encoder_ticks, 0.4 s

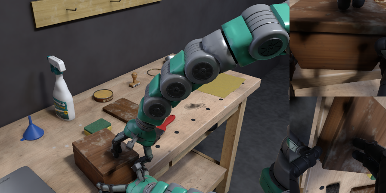R joints 4 5 -12 27 19 12 18, 614 -236 98, 35 -17 -92, 83 -40 39, 50, tips 0 -34 145, 12 32 147, -12 32 147. L joints -35 12 29 30 -47 -10 62, 636 -215 36, 53 -77 -34, -82 -57 0, 126, tips 0 76 145, 12 -73 146, -12 -73 146. Camera 614 430 676, -7 -87 -48, -100 8 0
2097,2100,1914,2358,2260,2188,2254,50,0,-34,145,12,32,147,-12,32,147,1647,2183,2383,2393,1515,1933,2759,126,0,76,145,12,-73,146,-12,-73,146

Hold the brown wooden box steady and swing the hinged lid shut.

2104,2104,1920,2355,2257,2194,2249,49,0,-34,145,12,32,147,-12,32,147,1646,2183,2383,2393,1513,1934,2759,117,0,44,152,12,-50,151,-12,-49,151
